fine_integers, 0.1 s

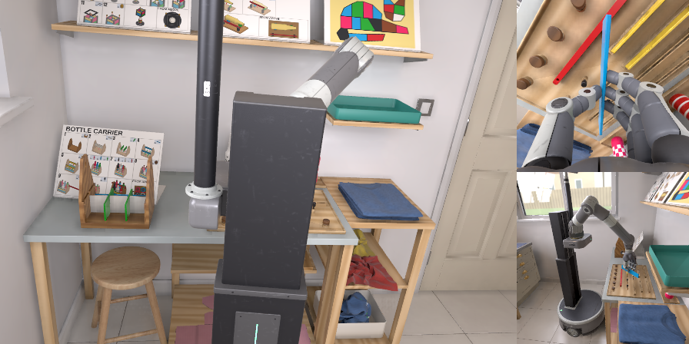R 592 -98 130, 7 7 -100, 67 74 10, 0, tips 0 -12 175, 30 11 178, 0 11 178, -30 11 177. Base. Camera -971 51 814, 92 -2 -38, 1 -100 9
59222,-9773,12982,11170,28926,1392,0,0,-1182,17521,3034,1111,17761,0,1084,17803,-3034,1100,17743,0,0,0

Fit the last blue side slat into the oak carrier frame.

56576,-5438,14425,6881,30408,1482,59,0,1695,15866,3034,-384,17077,0,-607,17015,-3034,-369,17091,1,0,1
